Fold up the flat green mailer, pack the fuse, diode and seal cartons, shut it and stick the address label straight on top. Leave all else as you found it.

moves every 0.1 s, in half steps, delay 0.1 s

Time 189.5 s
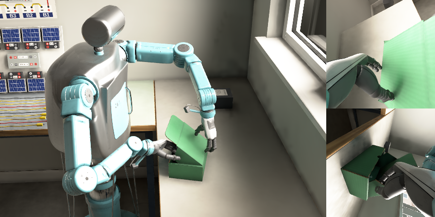C529 R511748593585549482524493597002t514540622i517556624m504557624e424718519 L538747620474588539451453573076t515500624i521410625m504408626e520669684

Rt501489501i500509501m500508501
Rt501486501i502508501m500508501 Lt501498500i501495500
Rt501487502i502507501m500506501
Rt501495501i503504501m500503501 Lt501497500
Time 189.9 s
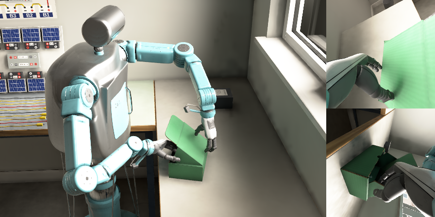C529 R511748593585549482524493597021t515529623i518564624m504565624e424718519 L538747620474588539451453574076t515500624i521410626m504408626e520669685

Ri503502501 Li501495499
Li500494499
Ri501501500
R500500498 Li500494499
R498500498 Lt501498501
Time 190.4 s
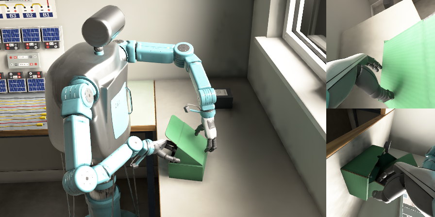C529 R511748593585549482524493597026t515526624i521567625m504567625e424718519 L538747620474588539451453574075t515499624i521409626m504408626e520669685

R494498499 Li501493499
R484490504
R475484506
R466480502 Lt501499500
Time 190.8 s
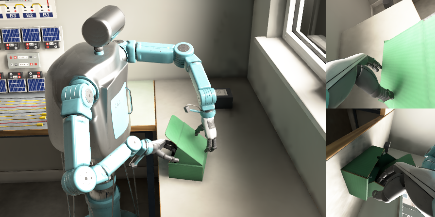C529 R510747593585549482524493597026t515526624i521567625m504567625e423718519 L538747620474588539451453574075t515498625i521409625m504408626e520669684

R460478495t500498500i500502500m500503500 Li500493499
R468488474507492505500t500493500i500507500m500507500 L497510503498500498500i500493499
R483502451517482513500m500507500 L497510505493500495500i500492499
R492510436522476518500 L497512507488500492500
